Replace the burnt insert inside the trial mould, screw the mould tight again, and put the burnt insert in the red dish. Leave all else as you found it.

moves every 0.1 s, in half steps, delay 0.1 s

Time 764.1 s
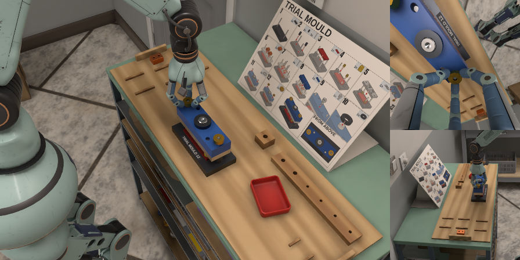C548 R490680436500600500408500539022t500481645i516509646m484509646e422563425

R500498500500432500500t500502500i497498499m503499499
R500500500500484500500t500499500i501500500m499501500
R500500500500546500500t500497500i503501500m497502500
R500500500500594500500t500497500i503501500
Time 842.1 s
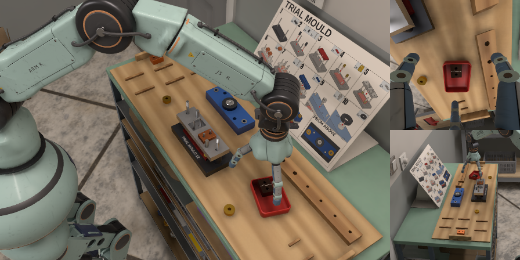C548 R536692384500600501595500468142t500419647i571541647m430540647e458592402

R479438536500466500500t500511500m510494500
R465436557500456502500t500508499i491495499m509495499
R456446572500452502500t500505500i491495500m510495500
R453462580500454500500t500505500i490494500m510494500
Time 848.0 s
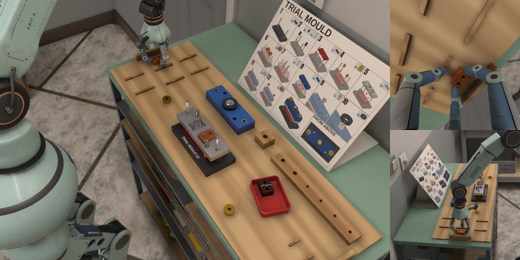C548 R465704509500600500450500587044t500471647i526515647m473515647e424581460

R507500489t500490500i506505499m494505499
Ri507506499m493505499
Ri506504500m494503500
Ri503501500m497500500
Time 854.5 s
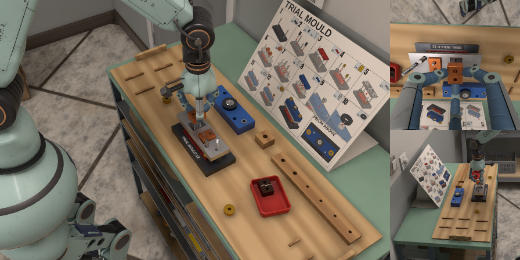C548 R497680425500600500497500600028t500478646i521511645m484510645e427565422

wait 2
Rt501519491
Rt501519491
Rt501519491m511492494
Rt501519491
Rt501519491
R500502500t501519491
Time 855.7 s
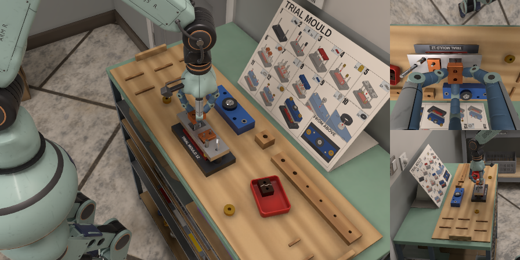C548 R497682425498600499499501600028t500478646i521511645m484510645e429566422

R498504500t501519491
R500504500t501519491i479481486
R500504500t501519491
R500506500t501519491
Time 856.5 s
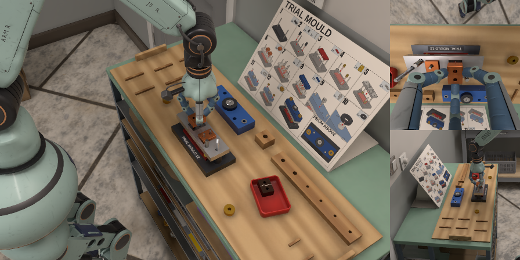C548 R497685425498600499499501600028t500477646i521511645m484510645e430567422

R500510500t501519491
R500508500t501519491
R500508500t501519491
R500506500t501519491
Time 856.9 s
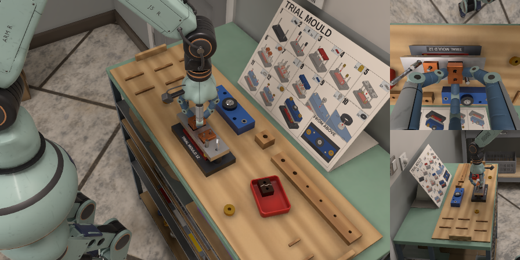C548 R497687425498600499500501600028t500477646i521511645m484510645e431568423

R502502500t501519491m509493495
R500500502t501519491
Rt501519491
R498500502t501519491
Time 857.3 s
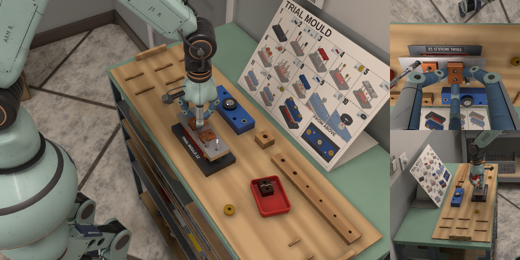C548 R497688426498600499499501600028t500477646i521511645m484510645e432568423

R496502500t501519491i480480486
R498502498t501519491
R500502496t501519491i481481486
R502506496t501519491i482481487
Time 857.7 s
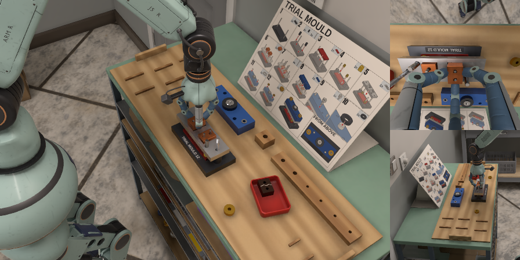C548 R497688425498600499500501600028t500477646i521511645m484510645e432568423

R502510498t501519491
R500512500t501519491
R500498500t501519491m509494496
Rt501519491
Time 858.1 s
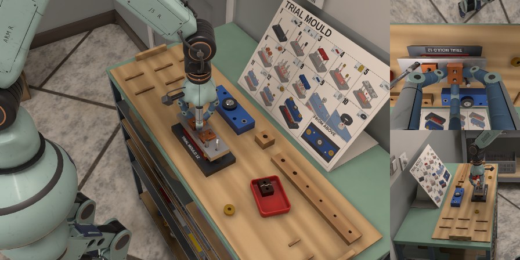C548 R497688425498600499500501600028t500477646i520511644m484510645e432568423

Rt501519491i482480487
Rt501519491
Rt501519491
Rt501519491
R500498498t501519491i482480488
Rt501519491
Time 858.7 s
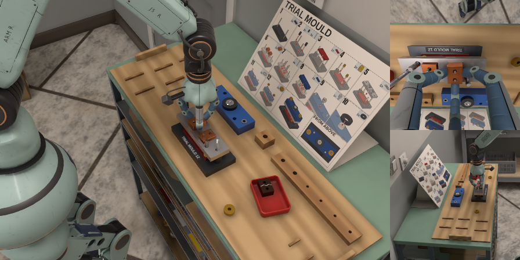C548 R497688425498600499500501600028t500477646i520511645m484510645e432568423

R502500500t501520490m508494496
Rt501520490i482480487
R500498502t501520490
R498498502t501520490
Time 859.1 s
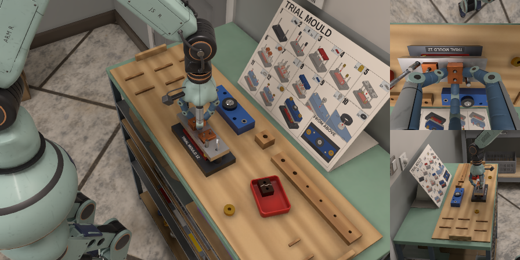C548 R497688425498600499500501600028t500477646i521511645m484510645e432568423

R496500500t501519491
R496500498t501519491
Rt501519491
R498498496t501520491
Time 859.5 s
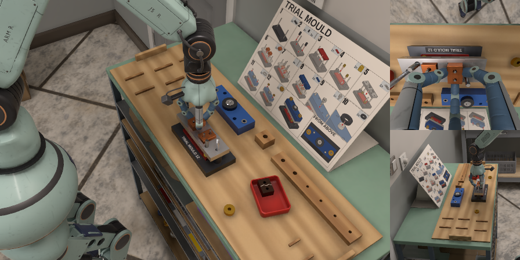C548 R497688425499600499500501600028t500477646i520511645m483510645e432568423

R500500496t501520491
Rt501520490
Rt501520490i483480488
R500498500t501520490
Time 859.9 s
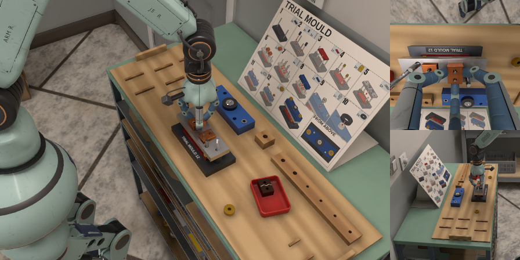C548 R497688425499600499500501600028t500477646i520511645m483510645e432568423

Rt501520490
R500500500500500500500t501520490i482480487
Rt501520490
Rt501519490
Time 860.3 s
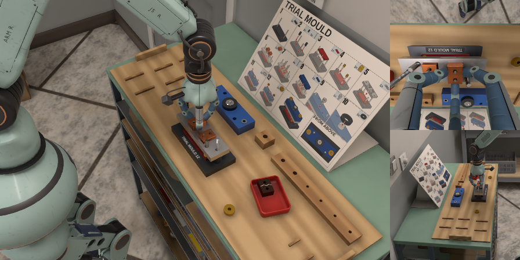C548 R497688425499600499500501600028t500477646i521511645m484510645e432568423

Rt501519490
Rt501519490
R498504500t501520490
R498508500t501520490
R500510498t501519491
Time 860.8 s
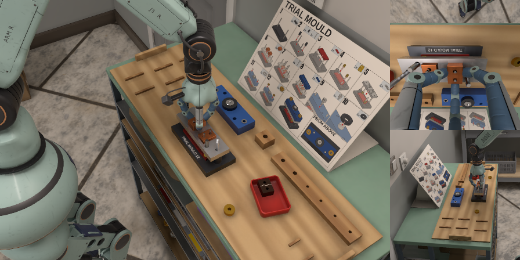C548 R497689425499600499500501600028t500477646i520511645m484510645e432568423

R500508498t501519491
R500498500t501519491i483480488
Rt501519491
Rt501519491i482480487
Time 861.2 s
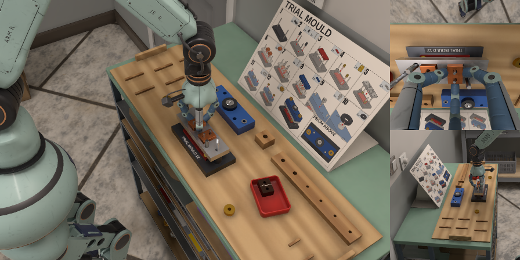C548 R497690425499600499500501600028t500477646i521511645m484510645e433569423

Rt501520490
Rt501519491
Rt501519491
Rt501518491i481482487
R498500500t501509496i491491495m504497498
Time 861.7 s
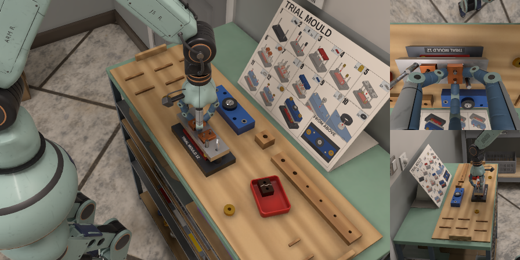C548 R497690425499600499500501600028t500477646i521511645m484510645e433569423

Rt500499500i500500501m499500500
Rt500498500i502501500m498501500
R500500498t500496500i504501500m496502500
Rt500495500i506502500m492505500
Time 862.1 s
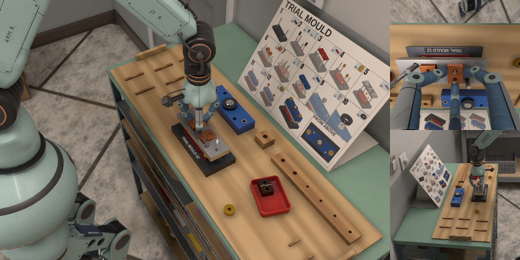C548 R497690425499600499500501600033t500474646i523513646m481511645e433568423

Rt500494501i506503501m492505501
Rt500497501m494503501
Ri501502501
Rt500499500
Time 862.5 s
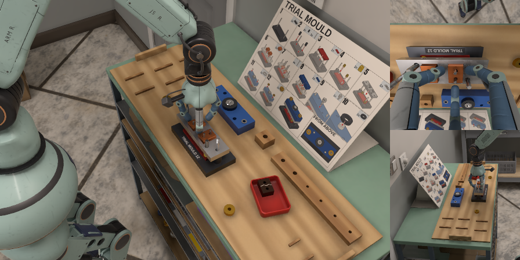C548 R497690425498600499500501600046t500469646i527516646m474515646e433568423

Ri501501500
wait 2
R500498500i501501501
R500480500
R500456500500502500500t500493500i506504500m494504500
R500440502500510500500t500481500i515509499m483510500
R503434506500518500500t500476500i520511499m478513500
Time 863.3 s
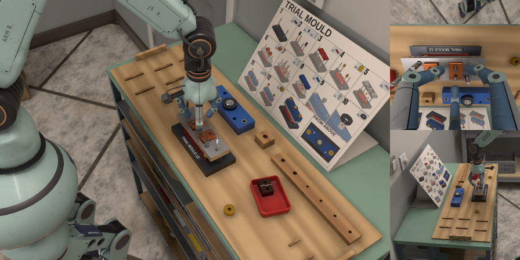C548 R497683425499600499501501600054t500465646i531518647m471517646e428566422

R517444517500530500500t500482500i516509500
R531462535500542500500
R548498552500552500500
R561526563500560498500
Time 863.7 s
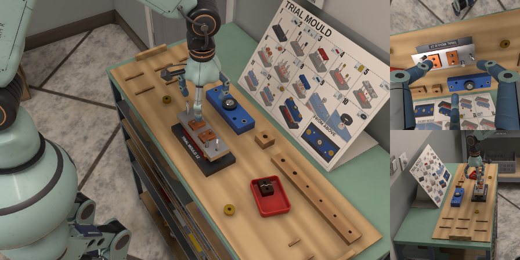C548 R502673430499600499527501596097t500444647i549528647m451528646e429567424

R562548568500564498500
R559558565500566498500
R555562561502566498500
R549560554502560498500
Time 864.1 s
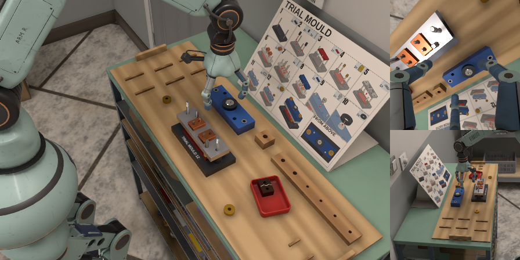C548 R513682443499600499564502576098t500443647i549528647m451529646e440575429

R539550541502544498500
R528536528502526498500
R513518515500512498500
R504506504500504498500
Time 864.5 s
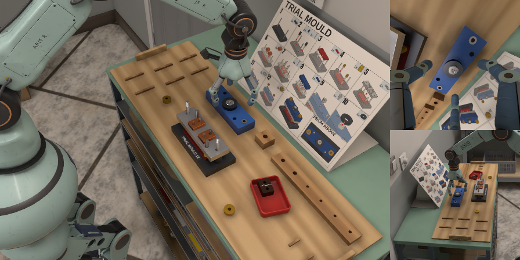C548 R522693453499600500587501550098t500443647i549528647m451529646e450587434

R500500500
hold
hold
R500516498
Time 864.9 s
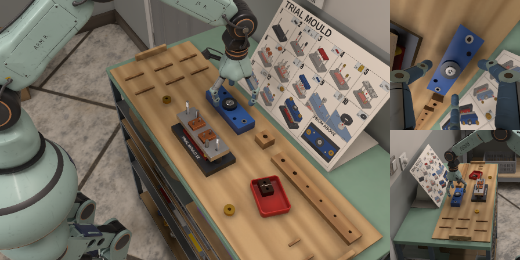C548 R522693453500600500587500549098t500443647i549528647m451529646e449587434

R502534498
R502542498
R500540500
R498534500
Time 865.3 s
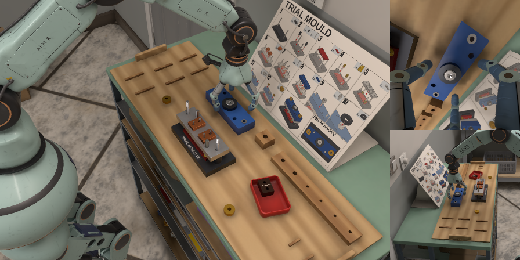C548 R523700452500600500587501549098t500443647i549528647m451529646e452590435

R500526500
R500514500
hold
hold
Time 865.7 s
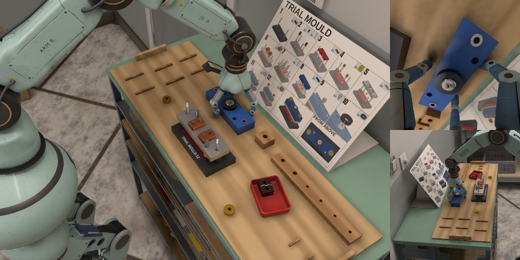C548 R523705453500600500587501549098t500443647i549528647m451529646e453592435

Rt500506500i496498500m505497500
hold
Ri496498500m505497500
Rt500502500i496498500m505497500
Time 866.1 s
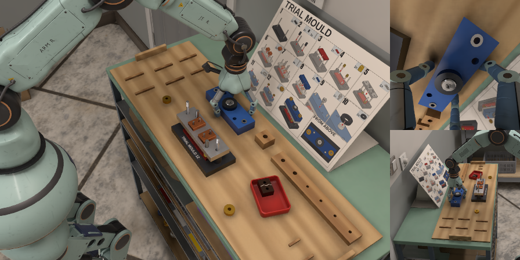C548 R523705453500600500587500549089t500448647i546527647m455526646e453592435

Rt500504500i496497500m504497500
Rt500504500i496497500m504497500
Rt500505500i496497500m500500501
Rt500505500i496497500m499500500
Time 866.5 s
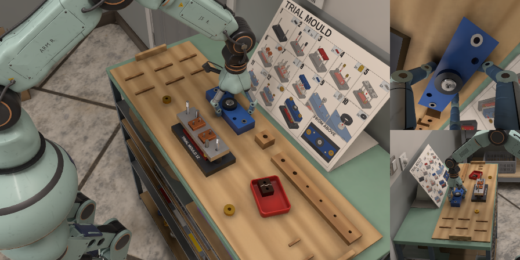C548 R523705453500600500587500549080t500453647i542525647m458525647e453592435

Rt500499500i496497500
Rt500510499i487492498m514492498
Rt500522495i474484492m528484492
Rt500532491i466478486m536478486
Rt500532490i475479489m525479489
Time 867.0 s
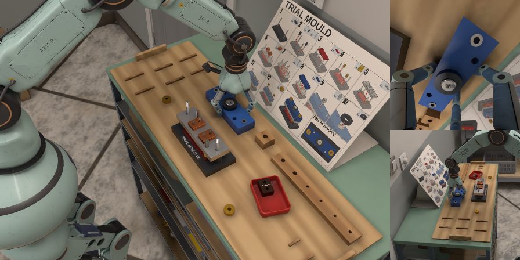C548 R523705453500600500587500549059t500454647i525522644m476522644e453592435

Rt500538487i482476490m517477491
Rt500535489i490475493m510476493
Ri491474492m509474492
hold
Ri493474492m507474492
R502498500t500535489i495474493m505474493
R504498500i496474493m503474493
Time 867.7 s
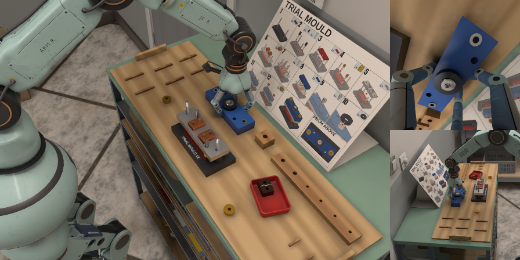C548 R523705453500600500587501549054t500454647i520521644m480521643e453592435

R504496502t500535489i498474494m502474494
R504490502i499474494m500475494
R502476500i500475495m499475495
R500458500
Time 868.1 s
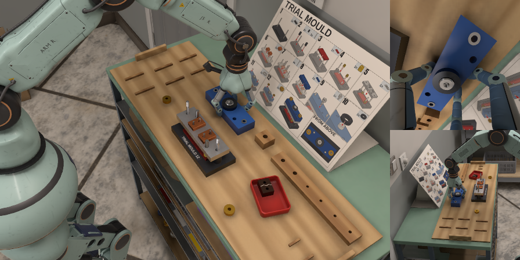C548 R523704453499600500587501549054t500451647i521519644m479518644e453592435

R498448500
R498438498
R493432489500500500500
R486428477
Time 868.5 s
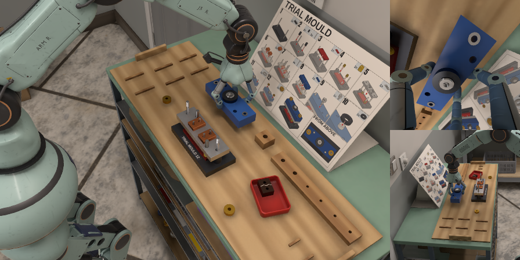C548 R523693453500600500587500549054t500451647i521518644m479518644e449586434

R475430462
R466434449
R461442440
R457450436498498502500
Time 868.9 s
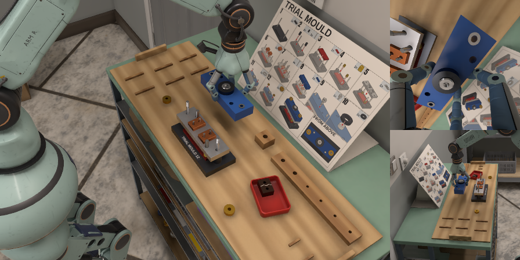C548 R517680444501600501587499549054t500451647i521518644m479518644e439575428

R456460432
R454468430
R457478436
R465490445500498502500
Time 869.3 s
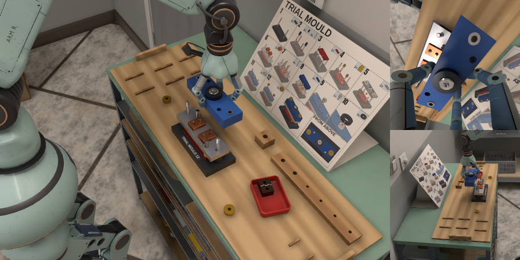C548 R509673431501600500587499550054t500451647i521518644m479518644e432568423

R475502460
R484510475
R493508489
R498500498
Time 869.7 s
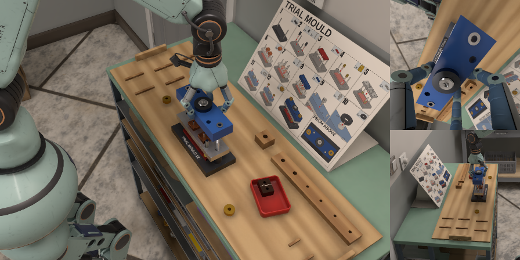C548 R503674421500600501586499551054t500451647i521518644m479518644e428565420

Rt500536489i501476494m499476495
hold
hold
hold
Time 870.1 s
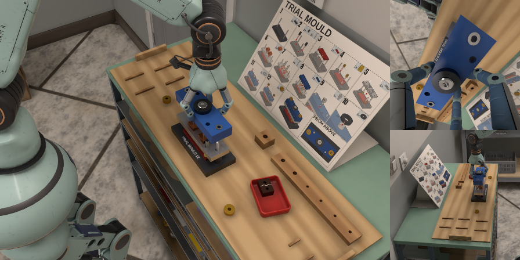C548 R503674421500600500586500551054t500450646i521518644m479517644e428565420

hold
Ri502477495m499477495
R498496500498500502500
R498500500
R498504502
R498506500
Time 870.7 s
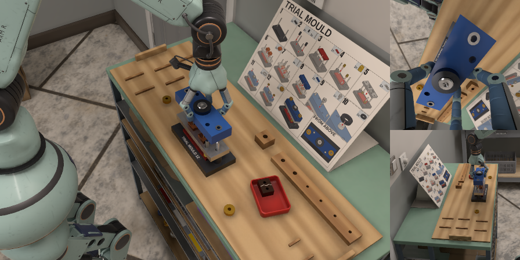C548 R503675421499600500586501551054t500450646i521518644m479517644e428565420

R500506500
R500506500
R500506500
R500506500
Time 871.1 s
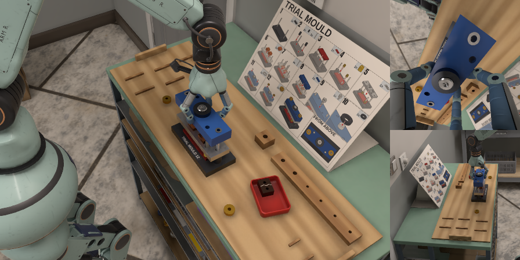C548 R503678421499600500586501551054t500450646i521518644m479517644e430566420

R500506500
R498506500
R498506500
R500506500
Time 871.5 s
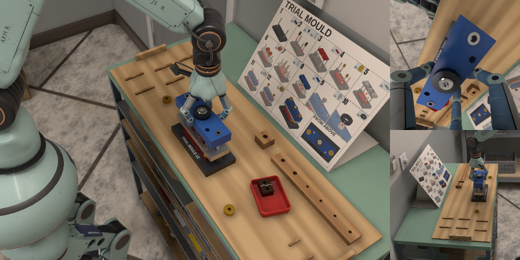C548 R503680421499600500586501551054t500450646i521518644m479517644e431567420

R500506500
R500506500
R498506500
R498506500
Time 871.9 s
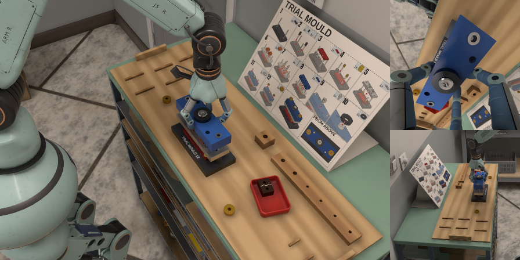C548 R503682421499600500586501551054t500450646i521518644m479517644e432568421

R500506500
R500506500
R500508500
R500508500
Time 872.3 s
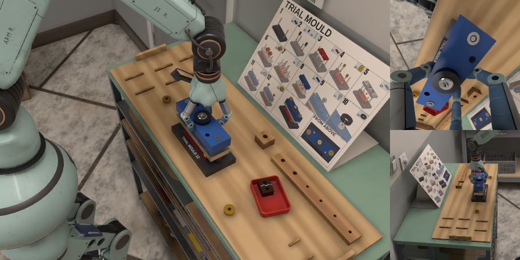C548 R503685421499600500586501551054t500450646i521517644m479517644e433568421

R498506500
R498504500
R500504500
R500506500
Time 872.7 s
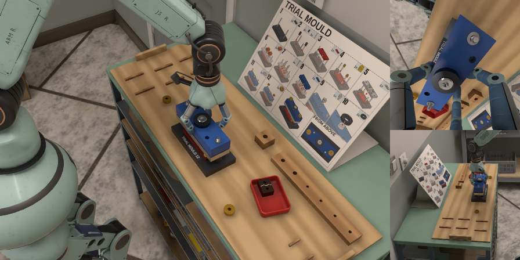C548 R503687421499600500586501551054t500450646i521517644m479517644e435570421

R500506500
R500504500
hold
R500494500
hold
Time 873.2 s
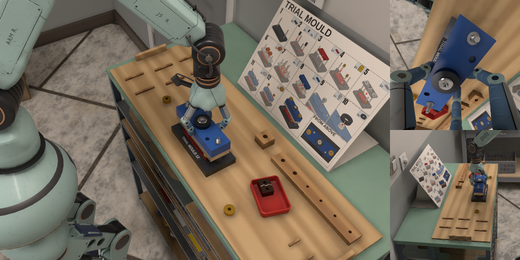C548 R503688421500600499586501551054t500450646i521517644m479517644e435570421

R500496500
hold
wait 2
R498500500500500500500t500522496i499490498m501490498
Rt500502500i500499500m500499500
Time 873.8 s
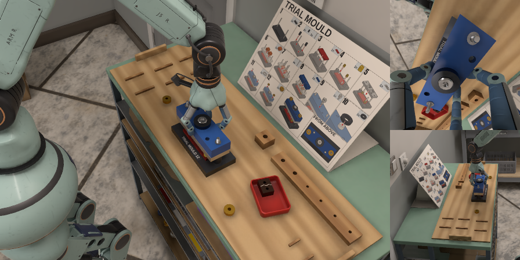C548 R503688421500600500586501551054t500450646i521517644m479517644e435570421

Rt500498500i502501500m498501500
R498500500t500496500i504501500m496501500
Rt500492500i515505501m485505501
Rt500489500i525510502m475510502
